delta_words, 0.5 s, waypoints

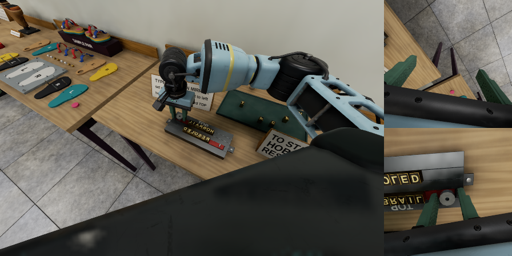R -51 397 325, -1 100 0, -94 -1 33, 35. L -363 125 135, 0 100 0, -95 0 -30, 110. Base. Head -17 56. Camera 438, 0 83 56, 100 0 0

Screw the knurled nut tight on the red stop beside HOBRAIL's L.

R right 0 tipaway 1 ccw 59 L right 0 B500500500 E500500
